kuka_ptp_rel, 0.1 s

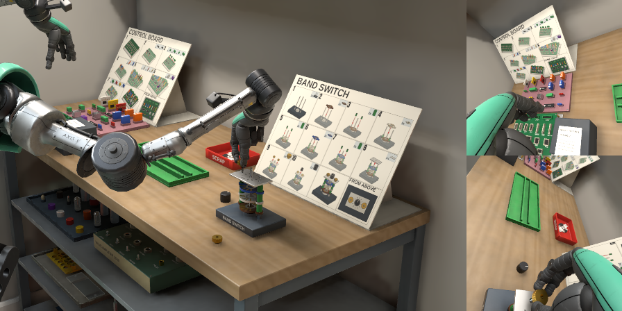R joints -27 68 76 69 95 -105 -66, 281 -675 989, 0 1 -100, 85 53 0, 12, tips 15 34 124, 24 61 125, 6 63 125, -10 43 56, -22 42 51. L joints 121 13 -81 90 -105 95 -105, 507 -67 1127, 0 0 -100, -100 0 0, 96, tips 15 12 123, 21 -106 124, 4 -106 125, -13 -107 122, -28 -104 102. Torso joints 210. Base. Camera -1091 -1107 1525, 89 30 -34, 32 -95 1

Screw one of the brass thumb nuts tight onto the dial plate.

R: PTP_REL {A1 0.03, A2 0.17, A3 -0.29, A4 -0.41, A5 0.05, A6 0.21, A7 -0.28}
R: GRIP(0.0)
